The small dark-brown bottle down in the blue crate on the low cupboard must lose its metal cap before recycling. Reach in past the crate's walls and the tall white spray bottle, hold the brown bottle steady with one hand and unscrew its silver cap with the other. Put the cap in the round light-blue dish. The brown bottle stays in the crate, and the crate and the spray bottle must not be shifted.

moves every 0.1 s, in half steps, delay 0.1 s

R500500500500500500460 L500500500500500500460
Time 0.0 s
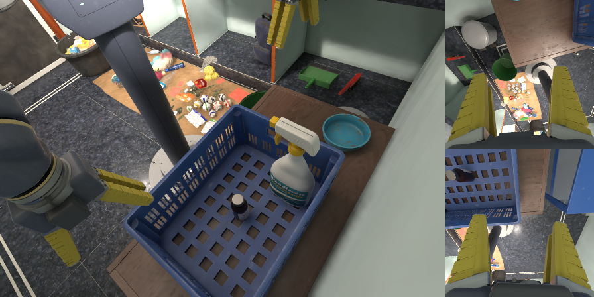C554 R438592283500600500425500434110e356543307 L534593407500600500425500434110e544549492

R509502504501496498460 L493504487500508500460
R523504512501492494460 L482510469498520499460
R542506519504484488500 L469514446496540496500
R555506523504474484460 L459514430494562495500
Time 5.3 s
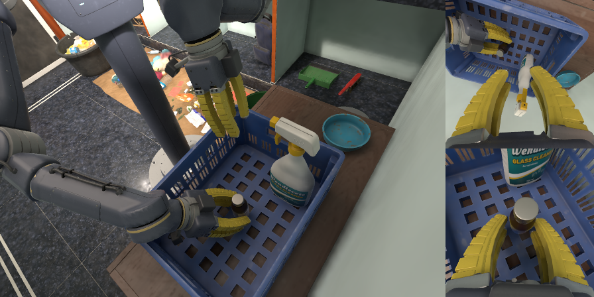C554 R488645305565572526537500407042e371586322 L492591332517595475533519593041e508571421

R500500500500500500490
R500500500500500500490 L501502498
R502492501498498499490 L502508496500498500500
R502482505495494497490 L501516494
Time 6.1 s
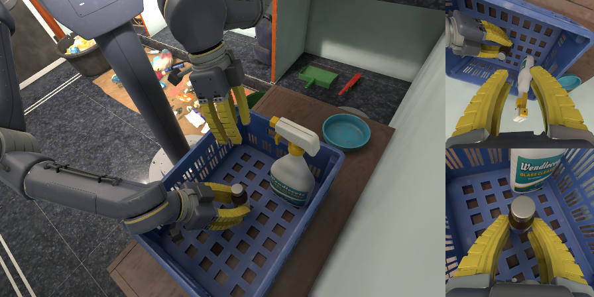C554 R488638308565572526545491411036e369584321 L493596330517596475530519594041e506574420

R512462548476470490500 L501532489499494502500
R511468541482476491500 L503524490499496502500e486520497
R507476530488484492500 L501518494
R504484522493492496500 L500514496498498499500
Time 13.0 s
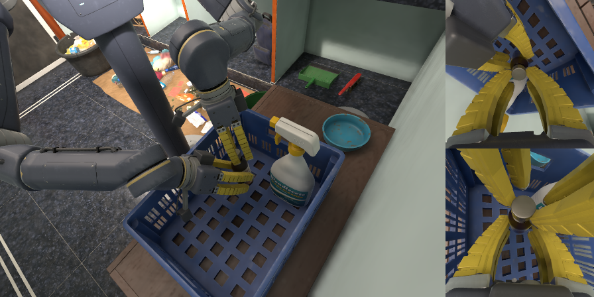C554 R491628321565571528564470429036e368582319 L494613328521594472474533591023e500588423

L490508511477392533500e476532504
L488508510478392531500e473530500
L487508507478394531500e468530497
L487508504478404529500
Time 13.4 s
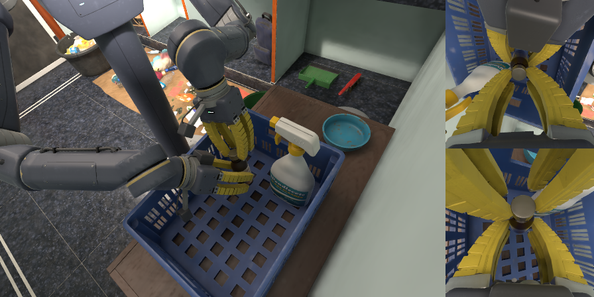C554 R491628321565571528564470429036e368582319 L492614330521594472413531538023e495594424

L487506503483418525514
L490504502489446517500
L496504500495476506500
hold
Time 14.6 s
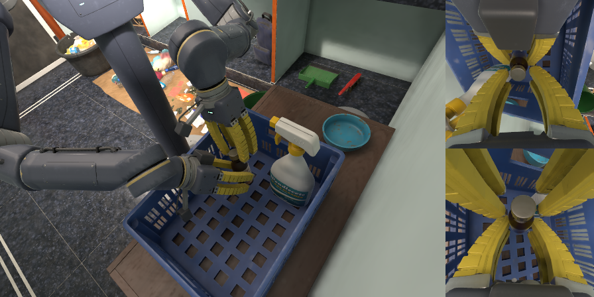C554 R491628321565571528564470429036e368582319 L493613329520594472436535568038e496593424

L506494487522604469500
L504496488522596471500
L499496488517582475500
L499498493513556484462
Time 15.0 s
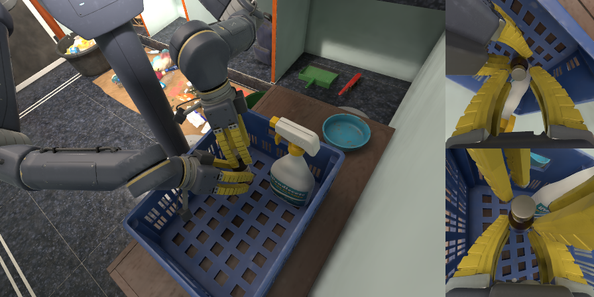C554 R491628321565571528564470429036e368582319 L494612327521594472506527596038e500586422

L499498497505526494500
L500500500
hold
hold
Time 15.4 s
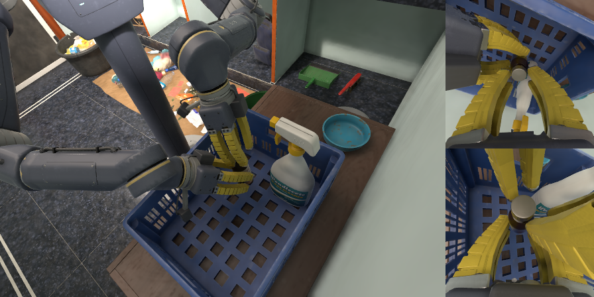C554 R491628321565571528564470429036e368582319 L494612326520594472524523594027e501585422

hold
hold
hold
L499502502496482504500e493510501
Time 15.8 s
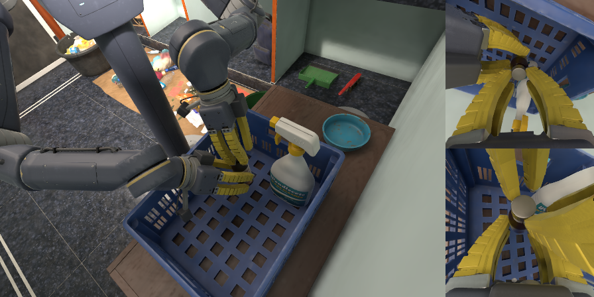C554 R491628321565571528564470429036e368582319 L494612326520594472524523594023e501585422

L500504504489454512500e490518502
L500506509485426521500e488522505
L498506513481406529500
L495506513478396531500
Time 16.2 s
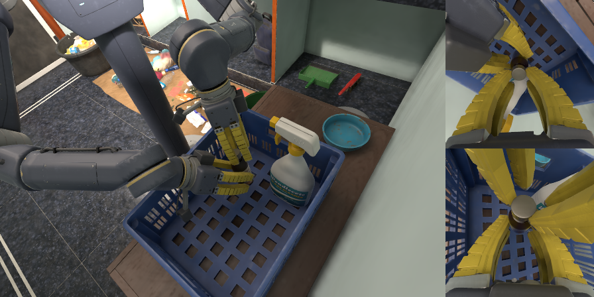C554 R491628321564571528564470429036e368582319 L494612328520594472484532593023e500587423

L492508512478394531500
L488508510478392531500e474532503
L485508508477394533500e467534499
L486506506478398531500e466532496
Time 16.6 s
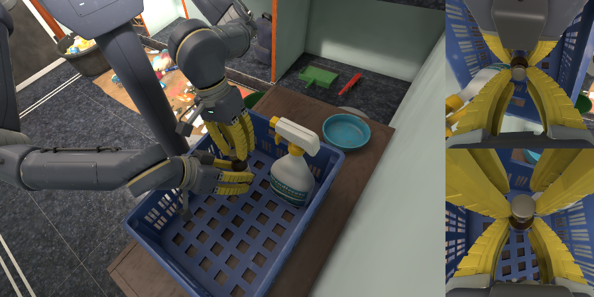C554 R491628321565571528564470429036e368582319 L492613330520594472418532547023e496593424

L487506503482410527500
L488506501486430520500
L493502501492462512500
L495498502
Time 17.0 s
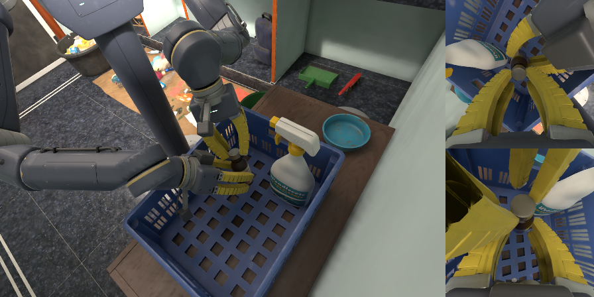C554 R491628321565571527564469429036e368582319 L490614330521594472402519490023e490598423

L496492504
L494488504500500500500
L496492503
hold
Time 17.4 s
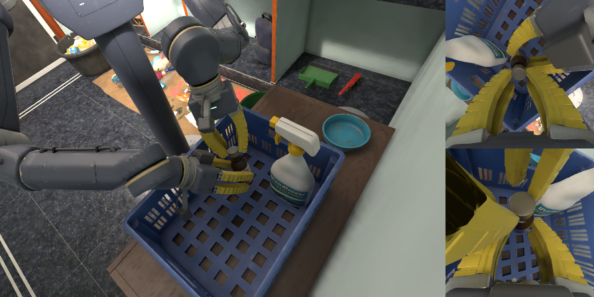C554 R491628321565571528563469429036e368582319 L489612331521594472402518487023e490598423

hold
L495482506
R499502497502502501500 L496462516
R498508490504504502500 L514448530e556460513
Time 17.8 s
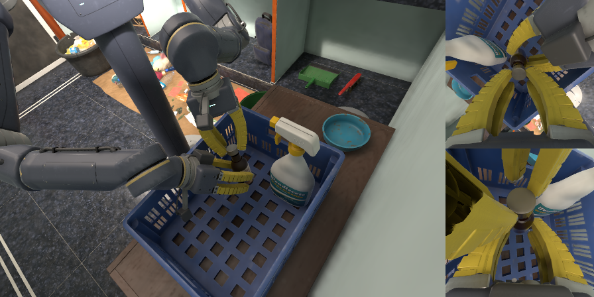C554 R491628321565571528563470429036e368582319 L489611331520594472402517488023e490598422

R496516482506508505500 L538446544e604430534
R492522471510514507500 L569456559e622424559
R489526463514520507500 L593470569
R488534456520526510500 L611486569505504503500
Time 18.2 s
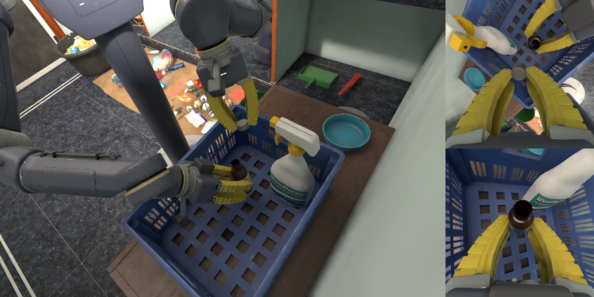C554 R490631316564572527558476422036e368582320 L499600342521593471403519487023e507587429

R491538455523530512500 L617500561509508500500e550494565
R491538460521528511500 L620516551514514498500e533502550
R492536467519522507500 L617532543519518498500e520506537
R494532477513516506500 L617546534521522499500e508506520
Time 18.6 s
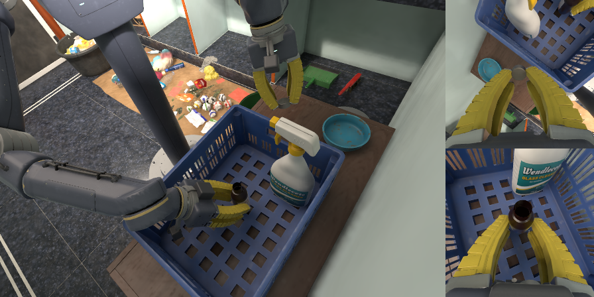C554 R488638308564572526545492411036e369584321 L520600353519595476402518495023e519584443

R496526487507512504500 L614556526521524499500
R500518496504506502500 L612562518521524499500
R500512500502504501500 L610566513519522498500
L606566511516520499500
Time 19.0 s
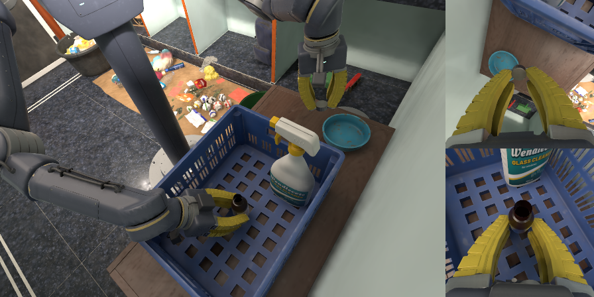C554 R487644305564572525537500407036e371586322 L545611359514598488402516514023e520584445

R500500500500500500500 L597566511512516499500e491486473
L577562507506510496500
L555560505
L535550502
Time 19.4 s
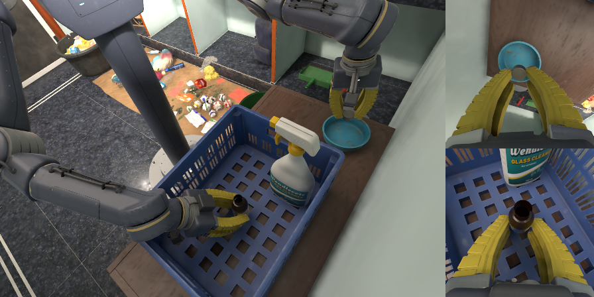C554 R487644305564572525536500407036e371586322 L565625362512599496405512527023e519581440

L516538499499500497500
L505522498
hold
hold
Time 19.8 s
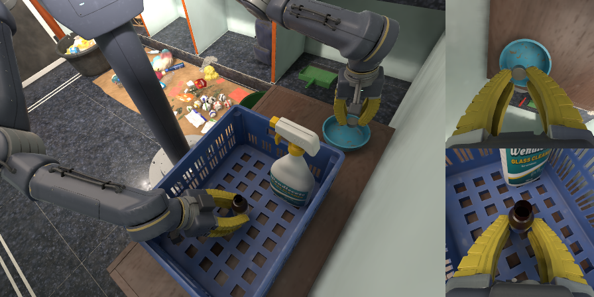C554 R487644305564572525536500407036e371586322 L570634362513599496405514528023e518581438

hold
R500500500500500500529 L498510499
L498524499
L499536502
L499542502
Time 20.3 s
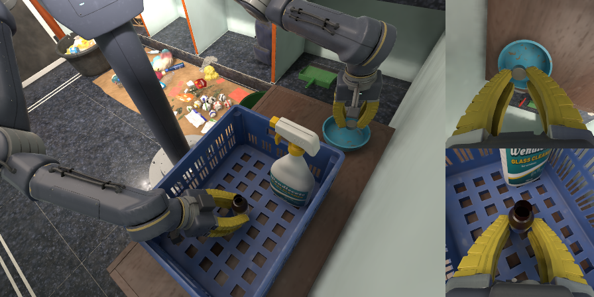C554 R487644305564572525536500407039e371586322 L570637362514599496405514527023e517581438

L500546500500500500500
L501544498
L501536498500500500500
L500528500
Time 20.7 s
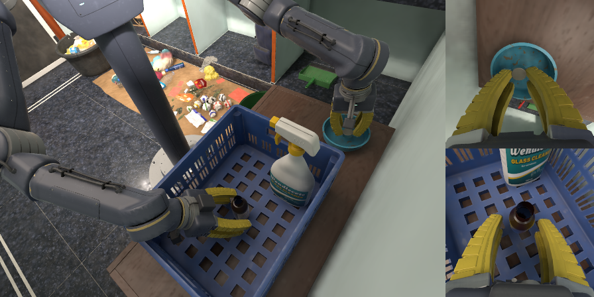C554 R487644305564572525536500407065e371586322 L570646362513599497405514528023e515583437

L500518500
L502512501500500500510
hold
hold
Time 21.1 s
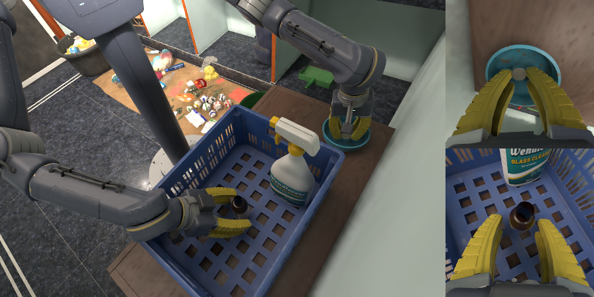C554 R487644305564572525536500407065e371586322 L570650362513599497405514527023e514584436

hold
hold
hold
R500486500 L498486499
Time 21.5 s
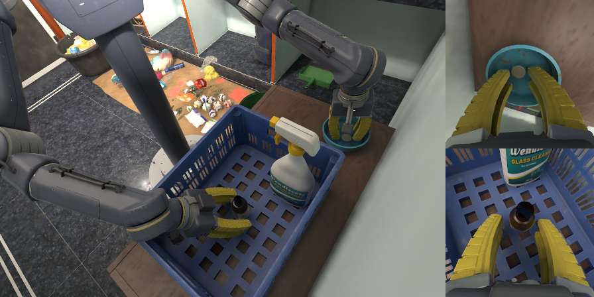C554 R487644305564572525536500407065e371586322 L570650362513599496405514527034e514583436

R500470500 L498470499
R500448500e491468482 L496450503
R500432500e489458477 L495436506500500500526
R499408497 L487422512
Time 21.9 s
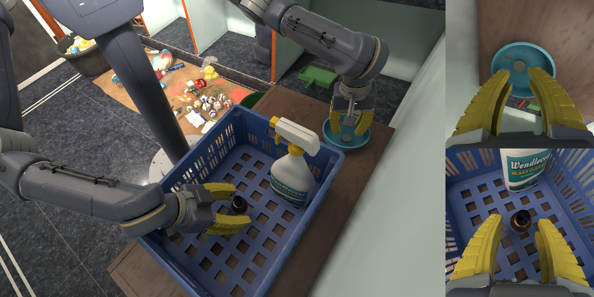C554 R488638305564572525536500407065e369583320 L570644362513599496405514527034e516583437

R498396499 L481414515
R496388498 L478414522
R494388499 L474420525
R489390495 L476432526
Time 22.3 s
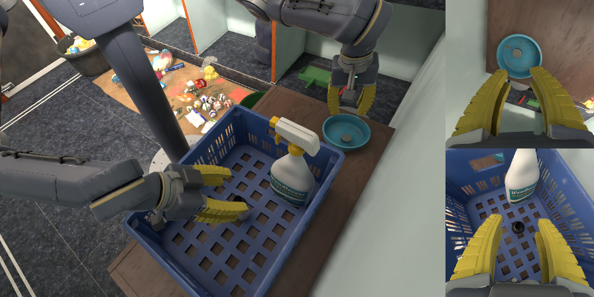C554 R487614304565572525536500407065e366572315 L565624366514599496405515527048e519584443

R487398494e488440480 L478446521e517490520
R486414493e488446485 L483460516
R487430495 L487472512
R489448495 L493486505
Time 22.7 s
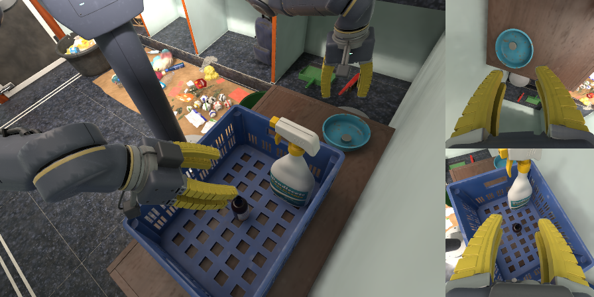C554 R484594303565572525536500407065e363559311 L561613371514599496405515528061e523583448

R493460496
R496480498
hold
L500500500
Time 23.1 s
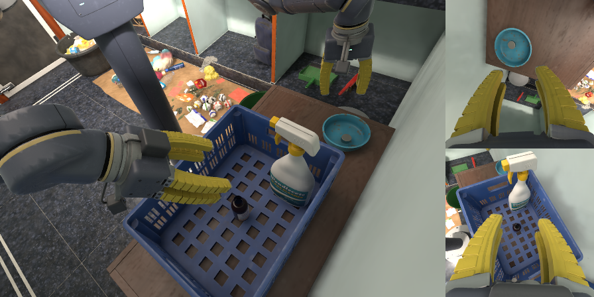C554 R483587303564572525536500407065e362555310 L561612371513599496405514527061e523582449

hold
hold
hold
hold
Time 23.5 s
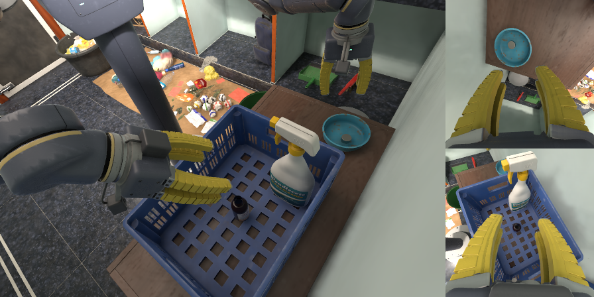C554 R483587303564572525536500407065e362555310 L561612371513599496405514528061e523582449

hold
hold
hold
hold
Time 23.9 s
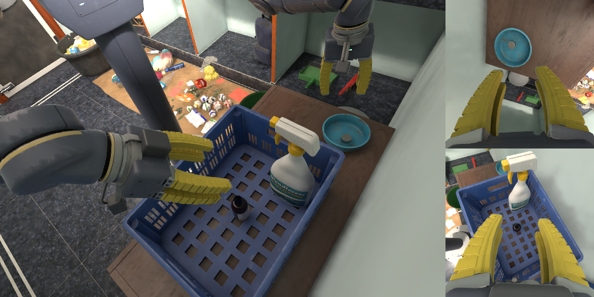C554 R483587303564572525536500407065e362555310 L561612371513599496405514527061e523582449

done
